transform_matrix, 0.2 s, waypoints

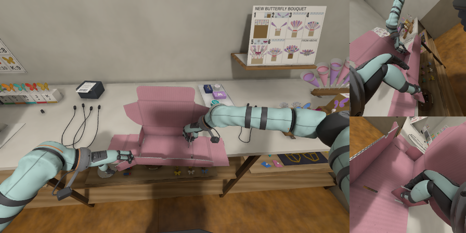R 499 -104 864, 0 0 -100, 38 92 0, 0, tips 13 32 104, 18 40 105, 7 41 103. L 368 162 914, 10 -23 -97, -41 88 -24, 56, tips 13 -5 105, 14 -70 105, 5 -77 106. Base. Camera 143 -6 1368, 71 -6 -70, -7 -100 1
right matrix: -0.924 0.382 -0.001 0.499 0.382 0.924 -0.001 -0.104 0.001 -0.002 -1.000 0.864; gripper: 0.000; thumb: 0.013 0.032 0.104; index: 0.018 0.040 0.105; middle: 0.007 0.041 0.103
left matrix: -0.909 -0.405 0.095 0.368 -0.416 0.881 -0.225 0.162 0.007 -0.244 -0.970 0.914; gripper: 0.056; thumb: 0.013 -0.005 0.105; index: 0.014 -0.070 0.105; middle: 0.005 -0.077 0.106
base: 0.000 0.000 0.000

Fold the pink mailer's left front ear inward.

right matrix: -0.928 0.373 -0.003 0.501 0.373 0.928 -0.003 -0.106 0.002 -0.004 -1.000 0.854; gripper: 0.001; thumb: 0.017 0.063 0.087; index: 0.015 0.020 0.093; middle: 0.004 0.034 0.099
left matrix: -0.909 -0.406 0.098 0.370 -0.418 0.879 -0.231 0.156 0.007 -0.251 -0.968 0.916; gripper: 0.057; index: 0.016 -0.074 0.105; middle: 0.004 -0.075 0.106
base: 0.000 -0.001 0.000
